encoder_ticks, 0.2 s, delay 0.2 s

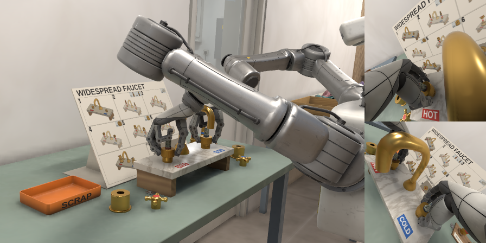R joints 103 67 -86 114 -96 56 -133, 556 -98 108, -1 0 -100, 88 47 -1, 36, tips 14 26 134, 27 77 136, 7 78 136, -11 44 64. L joints 111 53 -89 111 -101 90 -72, 558 105 108, 0 0 -100, -88 -47 0, 36, tips 14 -24 134, 26 -76 136, 6 -76 135, -11 -44 65. Torso joints 556. Base. Camera -112 996 428, 56 -80 -21, -81 -58 5
3219,2807,1069,3341,961,2680,535,36,14,26,134,27,77,136,7,78,136,-11,44,64,3308,2651,1031,3313,894,3067,1227,36,14,-24,134,26,-76,136,6,-76,135,-11,-44,65,556,0,0,2048

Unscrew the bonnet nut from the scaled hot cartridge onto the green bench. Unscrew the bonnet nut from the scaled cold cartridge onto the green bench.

3328,2649,1009,3314,901,3024,1198,34,15,28,134,25,75,136,7,75,135,-11,44,69,3217,2813,1077,3349,936,2709,588,34,15,-26,134,26,-73,135,7,-75,135,-11,-44,70,556,0,0,2048
